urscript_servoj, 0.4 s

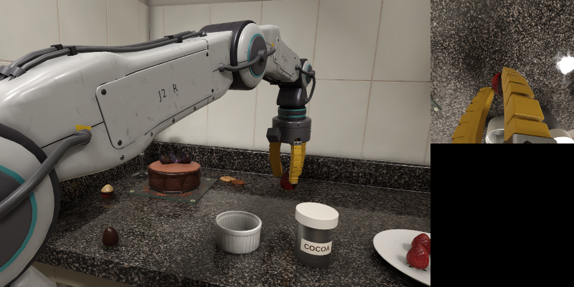R joints 19 64 35 74 -10, 640 -198 92, 10 -4 -99, -15 -99 2, 29. Torso joints 542. Camera -41 -199 297, 94 27 -19, 28 -96 3
servoj([0.3289, 1.1241, 0.6095, 1.2970, -0.1745])
rq_move(181)
set_torso([0.542])

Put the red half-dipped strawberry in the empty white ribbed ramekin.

servoj([0.3244, 1.0085, 0.8562, 1.1785, -0.1784])
rq_move(190)
